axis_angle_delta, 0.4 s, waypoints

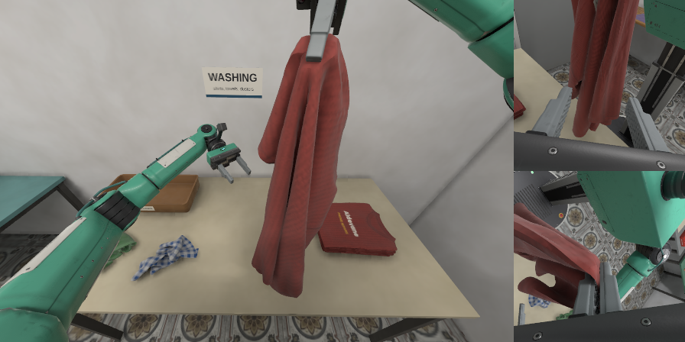R 424 -79 1589, -60 23 -77, -72 27 64, 3. L 585 59 1244, -73 -61 -31, -64 77 0, 60. Base. Head 0 38. Camera 144 0 1608, 79 0 -62, 0 -100 0

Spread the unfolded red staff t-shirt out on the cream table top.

right position: 0.4 0.0 0.0; rotation: -0.21 -0.19 -0.96 2.3; gripper: 0.0
left position: -0.2 0.2 -0.2; rotation: -0.05 -0.05 1.00 0.9
base: 0.0 0.0 0.0
head: 0.0 -0.1
